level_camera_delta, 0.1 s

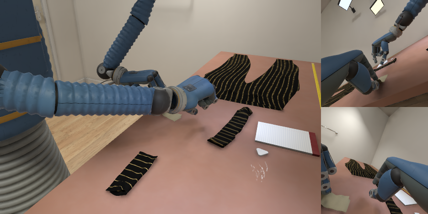R 156 433 849, 32 79 53, 68 -58 46, 11, tips 27 48 198, 29 101 200, 11 70 120, -18 64 107. L 4 476 948, 62 76 -21, -72 65 24, 0, tips 26 -53 197, 31 -81 200, 11 -71 109, -19 -67 96. Camera 521, 0 46 89, 100 0 0

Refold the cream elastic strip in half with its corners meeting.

R500500500500500500501t500500500i500500500m500500500r500500500 L499496500500500500508t500501500i497478502m500501511r501502510
